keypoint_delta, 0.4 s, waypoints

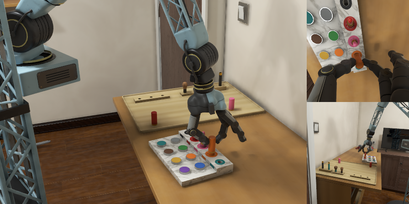R 163 601 1043, 14 99 1, 98 -14 16, 14, tips 0 -17 172, 30 95 176, 0 21 177, -30 95 176. Camera 690, -2 41 91, 100 4 0

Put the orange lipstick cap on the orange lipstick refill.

R508500501484500501493502502t500499500i500500500m500501501r500500500
